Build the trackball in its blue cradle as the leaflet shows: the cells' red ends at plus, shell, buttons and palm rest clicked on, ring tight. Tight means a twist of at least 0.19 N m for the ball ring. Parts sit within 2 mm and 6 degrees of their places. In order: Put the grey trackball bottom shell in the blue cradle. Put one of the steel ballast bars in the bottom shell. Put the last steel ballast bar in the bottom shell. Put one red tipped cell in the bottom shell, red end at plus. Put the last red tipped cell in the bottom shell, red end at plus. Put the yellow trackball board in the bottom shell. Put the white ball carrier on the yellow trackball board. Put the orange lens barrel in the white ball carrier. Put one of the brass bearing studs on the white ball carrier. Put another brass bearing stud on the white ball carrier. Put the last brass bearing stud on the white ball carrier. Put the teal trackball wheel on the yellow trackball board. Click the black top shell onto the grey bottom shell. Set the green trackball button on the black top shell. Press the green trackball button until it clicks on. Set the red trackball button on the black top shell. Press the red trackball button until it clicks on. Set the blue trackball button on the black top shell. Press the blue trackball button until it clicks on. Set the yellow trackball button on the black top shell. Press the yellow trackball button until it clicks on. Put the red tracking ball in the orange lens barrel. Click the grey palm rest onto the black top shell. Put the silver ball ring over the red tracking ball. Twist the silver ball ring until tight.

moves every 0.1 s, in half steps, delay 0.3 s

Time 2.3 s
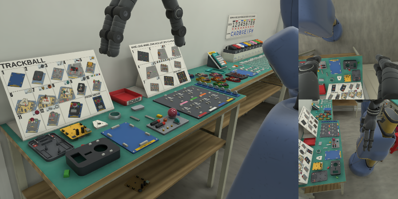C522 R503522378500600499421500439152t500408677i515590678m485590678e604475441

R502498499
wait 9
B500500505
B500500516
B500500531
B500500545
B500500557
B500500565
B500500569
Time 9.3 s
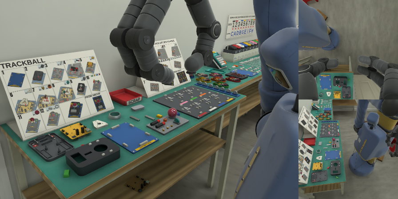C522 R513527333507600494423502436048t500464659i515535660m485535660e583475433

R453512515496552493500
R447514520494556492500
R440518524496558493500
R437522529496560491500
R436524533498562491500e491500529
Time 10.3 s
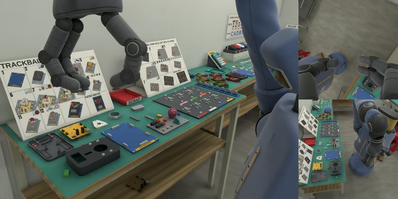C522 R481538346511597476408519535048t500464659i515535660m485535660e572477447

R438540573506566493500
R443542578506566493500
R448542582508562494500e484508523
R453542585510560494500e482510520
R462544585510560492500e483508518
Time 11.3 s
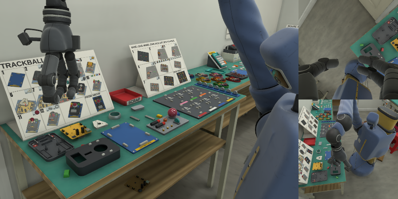C522 R449562391498598481508519598048t500464659i515535660m485535660e561483464

R495530569512540495500e486508505
R501526562512534495500e487508503
R502522556511530497500e487506501
R504518549511526497500e487508501
R504514540509522496500
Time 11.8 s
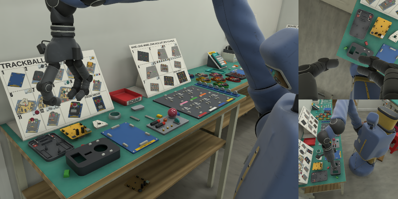C522 R447572412498600492548508588048t500464659i515535660m485535660e558485469

R505512530509518498500
R505508522507514498500
R505504514505508497500
R502502507502504499500e490506498
R502500500502502500500e491506502
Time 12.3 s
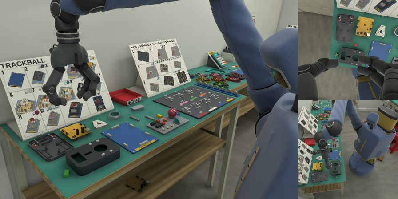C522 R447576423500600499564501576048t500464659i515535660m485535660e557486471

hold
hold
hold
hold
R501498496
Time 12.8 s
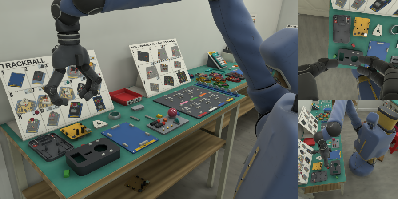C522 R448577425500600500566500575048t500464659i515535660m485535660e556486471

hold
hold
R500498498
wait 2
Re493498502
hold
Re490494508
hold
Re489492510
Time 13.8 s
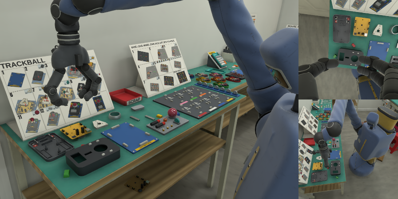C522 R448576424500600500566500575048t500464659i515535660m485535660e556486471

Re487490511
Re487488511
Re487490511
R500500498e486488513
Re486484515
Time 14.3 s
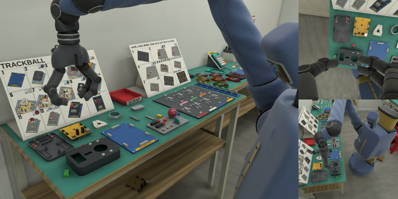C522 R447576424500600500566500575048t500464659i515535660m485535660e555483473

Re484484514
Re484484514
Re483484516
Re483482516
Re481480516
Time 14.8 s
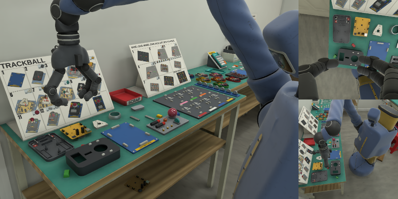C522 R447577424500600500566500575048t500464659i515535660m485535660e552479476

Re480480515
Re480480515
Re480480515
Re480480515
Re480478513
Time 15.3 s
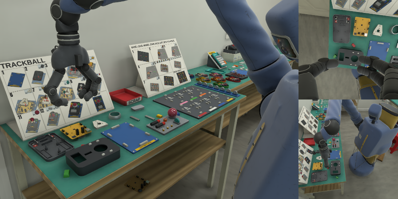C522 R447577424500600500566500575048t500464659i515535660m485535660e548473480

Re480478513
R503500497e478480513
Re479480511
Re481480512
Re479482511
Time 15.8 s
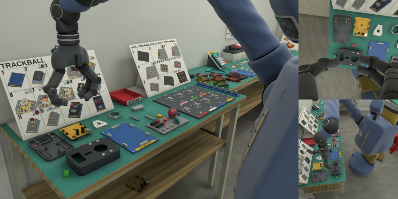C522 R447577424500600500566500575048t500464659i515535660m485535660e543465485

Re479482509
Re479480509
Re479480509
Re479480509
Re479482509
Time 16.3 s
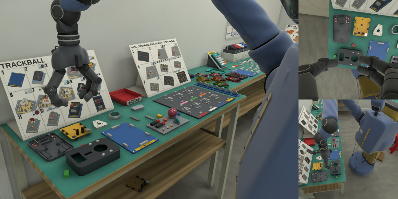C522 R447577424500600500566500575048t500464659i515535660m485535660e539460487

Re480482507
Re480482505
Re480482507
Re478484507
Re480484505
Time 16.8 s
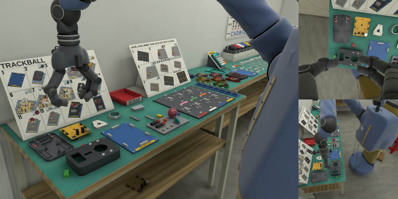C522 R447577424500600500566500575048t500464659i515535660m485535660e533452490

Re481484503
Re480484505
Re480484505
Re481484503
Re481484503
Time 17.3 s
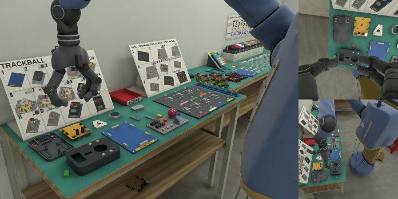C522 R447577424500600500566500575048t500464659i515535660m485535660e529447491

Re481484503
Re481486503
Re481486503
Re481486501
Re481486501
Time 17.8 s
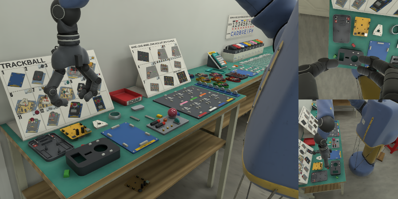C522 R447577424500600500566500575048t500464659i515535660m485535660e524442492

Re481486501
Re483488502
Re485490502
Re487494501
R502496499e487494501
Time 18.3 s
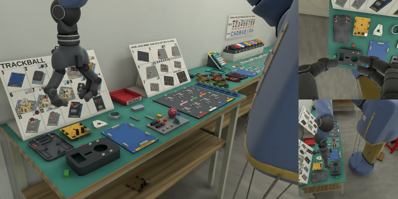C522 R447577424500600500566500575048t500464659i515535660m485535660e520437492

Re489494501
Re490494499
Re490498499
R501496496e492498500
Re492500500
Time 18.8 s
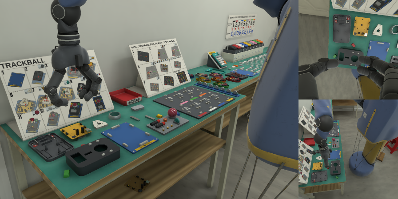C522 R447577424500600500566500575048t500464659i515535660m485535660e518434492

hold
Re494500499
hold
hold
hold
